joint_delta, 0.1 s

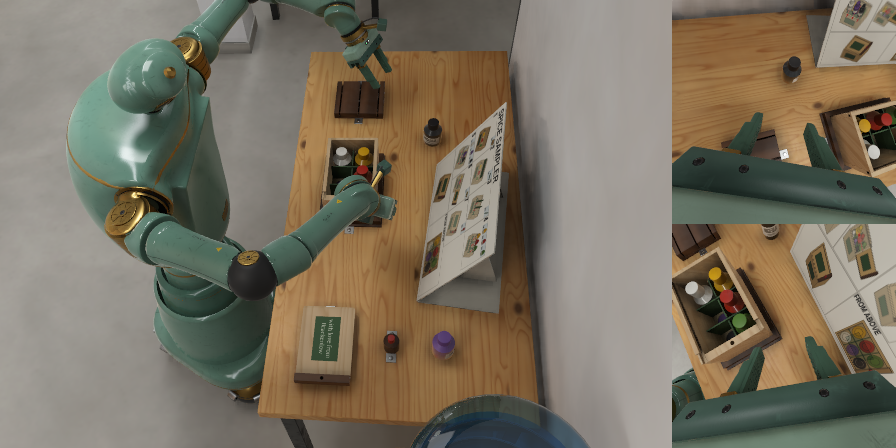R joints 113 31 -111 93 -84 54 -32, 560 -52 997, 18 49 -85, 95 -31 2, 58. L joints 102 75 -90 107 -112 70 -12, 547 359 1021, 49 -24 -84, -42 -91 1, 58. Torso joints 298. Base. Camera 633 -940 2264, -11 55 -83, 99 8 -8

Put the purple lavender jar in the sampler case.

R513543474510466473591500 L500500500500500501500500 B500500500
